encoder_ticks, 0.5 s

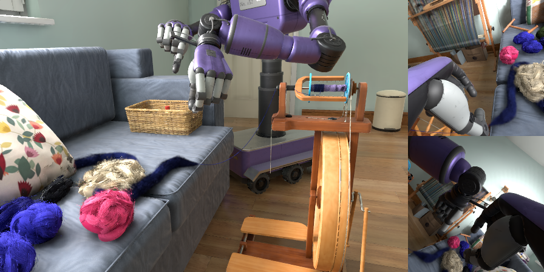R joints 78 2 -80 80 -147 20 -158, 815 387 821, 41 53 -74, 17 75 63, 28, tips 26 44 218, 34 120 220, 5 76 130, -17 70 115, -38 69 104. L joints 46 46 -31 97 14 -98 100, 864 653 668, 27 -3 -96, -23 -97 -4, 21, tips 29 -48 196, 29 -115 198, 11 -76 130, -17 -70 116, -38 -68 105. Torso joints 279. Camera 1267 1570 885, -41 -86 -29, -90 44 -4
2935,2067,1134,2956,376,2278,250,28,26,44,218,34,120,220,5,76,130,-17,70,115,-38,69,104,2566,2571,1695,3153,2208,928,3181,21,29,-48,196,29,-115,198,11,-76,130,-17,-70,116,-38,-68,105,279

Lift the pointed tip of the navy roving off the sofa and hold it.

2962,2072,1118,2969,340,2278,298,28,26,44,218,34,120,219,5,76,130,-17,71,115,-37,69,103,2515,2476,1846,3166,2096,907,3066,21,29,-48,196,29,-115,198,11,-76,131,-17,-71,116,-37,-68,104,237
